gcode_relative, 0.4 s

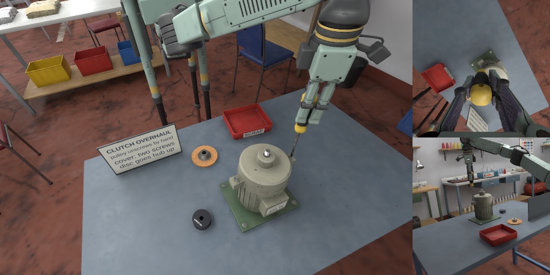R 816 168 331, 0 0 -100, 86 -52 0, 31. Base. Camera 1074 -124 628, -66 16 -74, 32 95 -8

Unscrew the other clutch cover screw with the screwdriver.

G91 G1 X0.2 Y1.8 Z0.4 A0.0 B0.1 C-47.9 S21.6
